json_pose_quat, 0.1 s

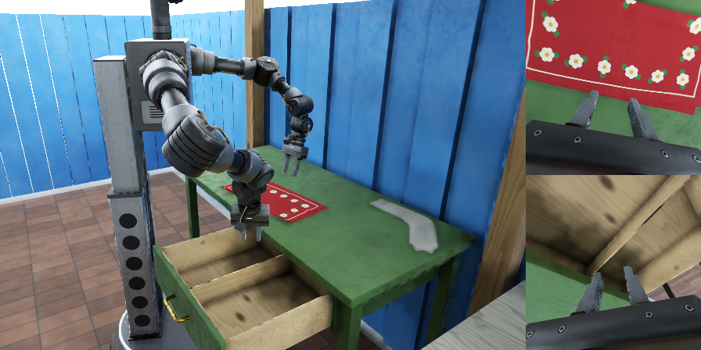R 300 -358 846, 5 32 -95, -98 21 2, 34. L 521 114 871, -25 -16 -96, -52 85 0, 48. Base. Camera 188 -1375 1448, 13 92 -36, 99 -14 0
{"right": {"position": [0.300, -0.358, 0.846], "rotation": [0.122, -0.617, 0.769, 0.109], "gripper": 0.034}, "left": {"position": [0.521, 0.114, 0.871], "rotation": [0.144, 0.269, -0.951, 0.041], "gripper": 0.048}, "base": [0.000, 0.000, 0.000]}

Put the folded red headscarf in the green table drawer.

{"right": {"position": [0.326, -0.310, 0.852], "rotation": [0.120, -0.577, 0.802, 0.098]}, "left": {"position": [0.522, 0.112, 0.869], "rotation": [0.144, 0.265, -0.953, 0.041]}}
